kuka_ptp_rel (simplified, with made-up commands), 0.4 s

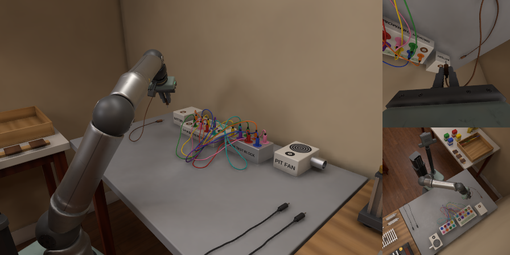R joints -119 -32 -85 83 -35 63 6, 604 53 168, 54 24 -81, -41 91 0, 11. Torso joints 268. Base. Camera -221 -666 469, 75 54 -37, 57 -82 -3

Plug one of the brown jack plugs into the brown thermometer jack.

PTP_REL {A1 -6.39, A2 -7.34, A3 -7.90, A4 -7.02, A5 -4.74, A6 0.02, A7 -4.61}
GRIP(0.2)
